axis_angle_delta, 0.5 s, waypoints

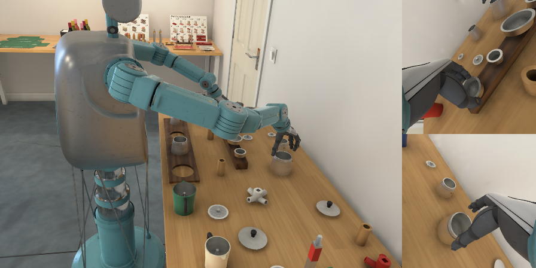R 668 -238 900, -1 1 -100, 99 14 -1, 94, tips 15 -8 124, 21 102 126, 4 101 125. L 604 155 859, 0 0 -100, -85 53 0, 49, tips 15 -13 124, 21 -77 125, 4 -76 125. Base. Camera -91 -1068 1532, 37 80 -48, 92 -39 5

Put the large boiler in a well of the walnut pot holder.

right position: 0.2 0.0 0.0; rotation: -0.51 -0.80 -0.32 0.4; gripper: 9.5; thumb: 0.0 0.0 0.0; index: 0.0 0.0 0.0; middle: 0.0 -0.1 0.0
left position: -0.1 0.0 0.0; rotation: 0.33 0.94 -0.01 0.1; gripper: 3.4; thumb: 0.1 -0.9 -0.1; index: 0.0 0.7 -0.1; middle: 0.0 0.5 -0.1
base: 0.0 0.0 0.0
